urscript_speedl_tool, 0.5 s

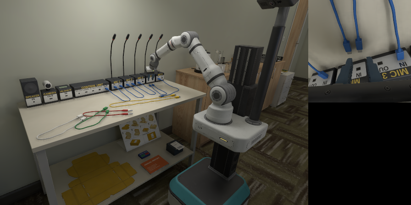R -18 429 1576, -15 90 40, -93 0 -36, 28. Base. Camera 1301, 1 38 92, 100 -3 0

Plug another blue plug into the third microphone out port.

speedl(in_tool([0.031, 0.005, 0.066, -0.01, 0.00, -0.03]), a=5)
rq_move(191)
set_base([0.000, 0.000, 0.000])
